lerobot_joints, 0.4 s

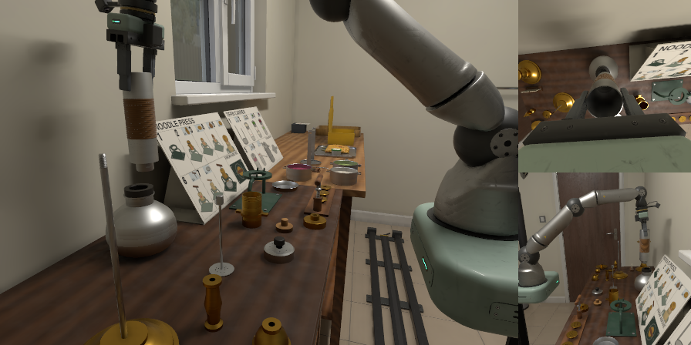R joints -6 43 10 44 -9 86 13, 703 108 358, 13 0 -99, -1 -100 0, 58. Torso joints 517. Base. Camera 272 661 350, 29 -92 -26, -95 -30 1
{"j1.pos": -5.5, "j2.pos": 43.1, "j3.pos": 10.3, "j4.pos": 43.7, "j5.pos": -8.7, "j6.pos": 86.4, "j7.pos": 13.5, "grip.pos": 52, "t1.pos": 517.2, "forward.pos": 0.0, "left.pos": 0.0, "turn_left.pos": 0.0}

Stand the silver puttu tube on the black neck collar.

{"j1.pos": -6.6, "j2.pos": 46.9, "j3.pos": 10.2, "j4.pos": 37.4, "j5.pos": -9.1, "j6.pos": 88.4, "j7.pos": 12.9, "grip.pos": 43, "t1.pos": 517.3, "forward.pos": 0.1, "left.pos": 0.0, "turn_left.pos": 0.0}
